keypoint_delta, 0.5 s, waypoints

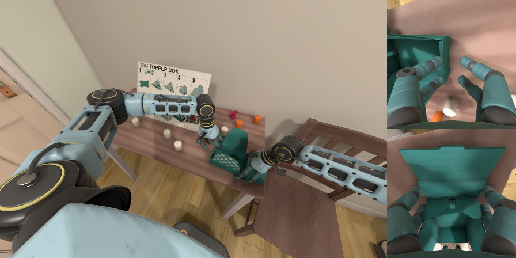R 234 546 254, -25 95 16, -51 1 -86, 88, tips 19 -51 132, 19 53 132, -19 59 133, -19 -51 132. L 82 504 345, 19 97 -11, -83 22 51, 24, tips 19 20 131, 19 -20 131, -19 -20 130, -19 19 131. Base. Head 27 48. Camera 567, 0 74 67, 100 0 0

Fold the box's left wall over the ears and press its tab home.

R500502500493499487508499512t500506501i500481501m500495501r500515501 L501510497503499498495500502t500500500i500501500m500500500r500500500
